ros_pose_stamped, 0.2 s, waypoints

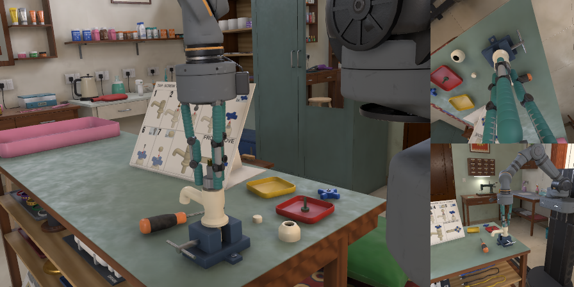R 530 24 145, 0 0 -100, -23 97 0, 31. Base. Camera 24 435 365, 75 -62 -24, -65 -76 -6
pose: {position: {x: 0.5302, y: 0.0243, z: 0.1449}, orientation: {x: 0.114, y: -0.994, z: -0.002, w: 0.001}}
gripper: {position: 0.0311}
base: {forward: 0.0000, left: 0.0000, turn_left: 0.000}

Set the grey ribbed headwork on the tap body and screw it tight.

pose: {position: {x: 0.5310, y: 0.0256, z: 0.1452}, orientation: {x: 0.114, y: -0.994, z: -0.002, w: 0.002}}
gripper: {position: 0.0413}
